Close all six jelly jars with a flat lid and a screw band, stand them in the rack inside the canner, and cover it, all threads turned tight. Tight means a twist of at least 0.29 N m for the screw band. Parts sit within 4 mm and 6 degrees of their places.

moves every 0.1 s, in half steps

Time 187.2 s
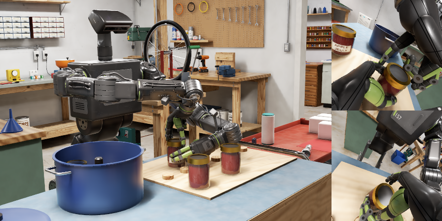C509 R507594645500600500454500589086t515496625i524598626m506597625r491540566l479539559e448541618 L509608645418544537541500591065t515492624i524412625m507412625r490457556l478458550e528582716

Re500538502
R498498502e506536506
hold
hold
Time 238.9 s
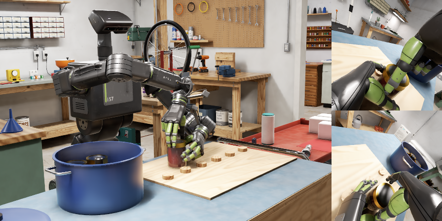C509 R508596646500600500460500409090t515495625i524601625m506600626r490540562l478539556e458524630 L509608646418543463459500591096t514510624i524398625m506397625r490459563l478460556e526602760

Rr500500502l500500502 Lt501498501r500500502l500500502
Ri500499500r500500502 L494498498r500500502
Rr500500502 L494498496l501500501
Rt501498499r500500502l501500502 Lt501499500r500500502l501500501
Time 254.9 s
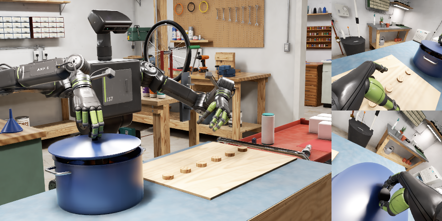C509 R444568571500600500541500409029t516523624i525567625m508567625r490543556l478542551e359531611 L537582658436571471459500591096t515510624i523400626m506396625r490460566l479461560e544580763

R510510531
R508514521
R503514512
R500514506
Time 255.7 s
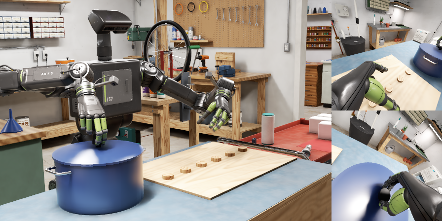C509 R445575574499600500540501409029t516523624i525567625m508567625r490543556l478542551e359532611 L537582658436571471459500591096t515510624i523400626m506396625r490460566l479461560e544580763

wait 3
R498496504t502520494i497489497m499490496
Rt500501500i500499500m500499500
R500488504t500498500i500502500m500502500
R500474504t500496500i501504500m500504500
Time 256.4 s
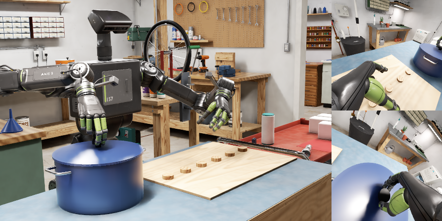C509 R445574574499600500540500409033t516521625i525568626m507568626r490543556l478542551e359532611 L537582658436571471459500591096t515510624i523400626m506396625r490460566l479461560e544580763

R500448502t500492499i500510499m500510499r500499502l500499501
R498426502t500481499i499522499m500522499r500497503l501497503
R498414504t500473500i499530500m499530500r500498506l500498505
R500412504t500476499i498523500m499526500r500499504
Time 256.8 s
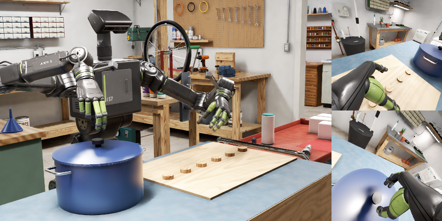C509 R445560574499600499540500409071t516504625i525590626m507589625r490540559l479539554e361528611 L537582658436571471459500591096t515510624i523400626m506396625r490460566l479461560e544580763

R500426502i499512500r500500503l500500502
R498448502i499505499r500500502l501500502
R498474504r500500502e506482502
R498490502r500500502e502488502
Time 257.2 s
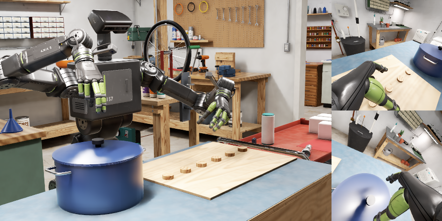C509 R445548574499600500541500409096t516489623i524603625m507604625r490540563l479539557e363524611 L538582658436571471459500591096t515510624i523400626m506396625r490460566l479461560e544580763

R500496502r500500502l500500502
Rr500500502
Rr500500502l500500502
hold
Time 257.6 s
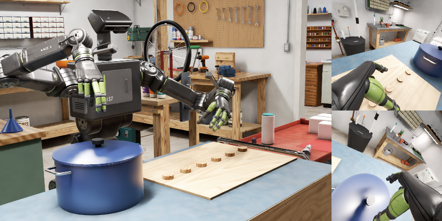C509 R445548574499600499541500409096t516489623i524604625m507604625r490540565l478539559e363524611 L537582658436571471459500591096t515510624i523400626m506396625r490460566l479461560e544580763

hold
hold
hold
hold
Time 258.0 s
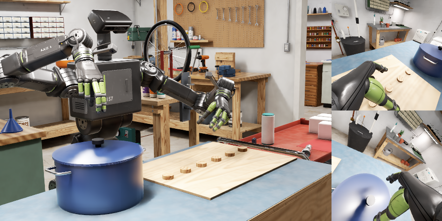C509 R445548574499600499541500409096t516489623i524604625m507604625r490540566l479539559e363524611 L537582658436571471459500591096t515510624i523400626m506396625r490460566l479461560e544580763

done
